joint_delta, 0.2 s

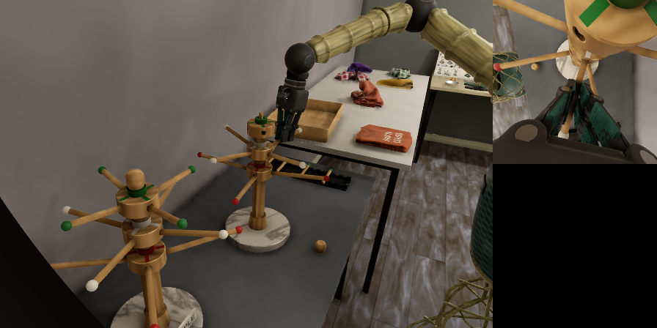R joints 119 31 64 104 -66 -66 -7, 730 -23 325, 6 16 -99, 94 -34 0, 10. Torso joints 618. Camera 330 903 756, 44 -76 -47, -86 -51 2

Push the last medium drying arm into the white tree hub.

R500501499499501498497490
